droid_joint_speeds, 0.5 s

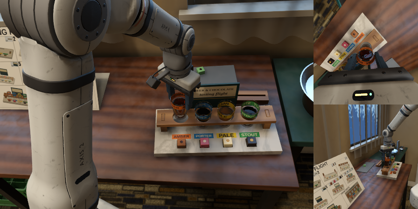R joints 1 19 118 0 42 13, 504 -5 148, 0 0 -100, 24 97 0, 53. Torso joints 464. Base. Camera 31 -256 789, 52 37 -77, 47 -88 -10

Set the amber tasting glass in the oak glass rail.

[0.00, 0.09, 0.04, 0.00, -0.13, 0.00, 0.59, 0.000, 0.000, 0.000, 0.000]
